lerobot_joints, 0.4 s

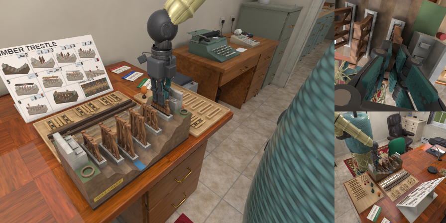R joints 136 12 42 120 -56 -46 63, 577 3 178, 0 0 -100, 18 -98 0, 9. Torso joints 587. Base. Camera 111 330 525, 64 -50 -58, -59 -81 4
{"j1.pos": 136.4, "j2.pos": 12.5, "j3.pos": 42.1, "j4.pos": 120.5, "j5.pos": -55.7, "j6.pos": -45.7, "j7.pos": 63.1, "grip.pos": 8, "t1.pos": 586.8, "forward.pos": 0.0, "left.pos": 0.0, "turn_left.pos": 0.0}

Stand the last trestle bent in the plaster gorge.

{"j1.pos": 135.9, "j2.pos": 11.8, "j3.pos": 41.4, "j4.pos": 120.5, "j5.pos": -56.2, "j6.pos": -44.6, "j7.pos": 63.5, "grip.pos": 5, "t1.pos": 586.8, "forward.pos": 0.1, "left.pos": 0.0, "turn_left.pos": 0.0}
